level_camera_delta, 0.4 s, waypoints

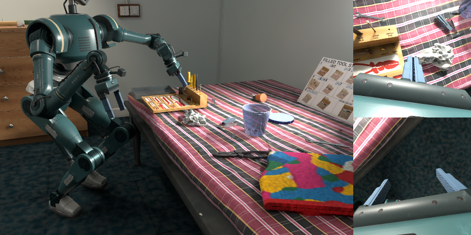R -230 397 1159, 32 94 -13, -18 -8 -98, 110. L 44 414 1656, 53 84 -6, -9 -1 -100, 3. Base. Camera 575, 0 34 94, 100 0 0

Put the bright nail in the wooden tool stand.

R500500500500500500500 L500500500500500500497 B469534516
